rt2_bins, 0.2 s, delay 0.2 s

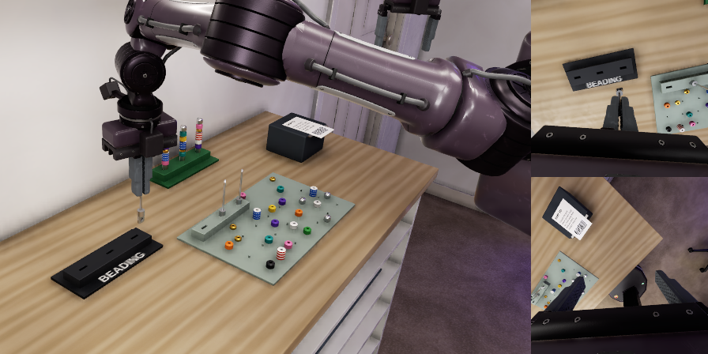R 556 -229 1209, 0 0 -100, -43 -90 0, 110. L 531 441 1030, 0 -1 -100, 3 -100 1, 3. Base. Camera -205 831 1509, 65 -59 -47, -62 -77 11

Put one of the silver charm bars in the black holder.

0 128 128 128 128 128 128 0 128 160 125 128 129 126 255 128 128 128
